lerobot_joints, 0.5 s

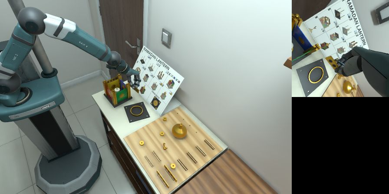R joints -76 34 100 12 -33, 207 587 199, 32 -4 -94, -21 97 -12, 0, tips 15 41 124, 24 54 125, 6 55 125. Torso joints 738. Base. Camera 904 251 943, -58 35 -73, 49 87 3
{"j1.pos": -76.5, "j2.pos": 34.0, "j3.pos": 99.7, "j4.pos": 11.8, "j5.pos": -32.7, "grip.pos": 0, "thumb_x.pos": 15.0, "thumb_y.pos": 41.2, "thumb_z.pos": 124.3, "index_x.pos": 23.5, "index_y.pos": 54.4, "index_z.pos": 124.9, "middle_x.pos": 6.2, "middle_y.pos": 54.9, "middle_z.pos": 125.0, "t1.pos": 737.9, "forward.pos": 0.0, "left.pos": 0.0, "turn_left.pos": 0.0}

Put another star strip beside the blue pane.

{"j1.pos": -76.4, "j2.pos": 34.0, "j3.pos": 99.7, "j4.pos": 11.8, "j5.pos": -32.7, "grip.pos": 0, "thumb_x.pos": 16.1, "thumb_y.pos": 51.2, "thumb_z.pos": 120.4, "index_x.pos": 22.2, "index_y.pos": 48.5, "index_z.pos": 122.5, "middle_x.pos": 5.6, "middle_y.pos": 50.2, "middle_z.pos": 123.1, "t1.pos": 737.9, "forward.pos": -126.6, "left.pos": 2.9, "turn_left.pos": -2.7}
